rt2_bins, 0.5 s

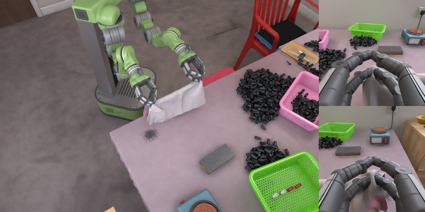R 400 -560 202, 68 -64 -35, -69 -73 0, 0, tips 18 -3 146, 18 5 148, -18 8 145, -18 -7 144. L 582 -359 203, 72 -64 -26, -67 -75 -1, 0, tips 18 3 147, 18 -6 148, -18 -5 148, -18 10 148. Camera 583 -1133 1087, -14 53 -84, 97 26 0

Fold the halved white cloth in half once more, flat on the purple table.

0 61 159 126 131 130 125 255 128 128 128 128 128 128 128 128 128 128 128 128 64 155 126 128 130 125 255 128 128 128 128 128 128 128 128 128 128 128 128
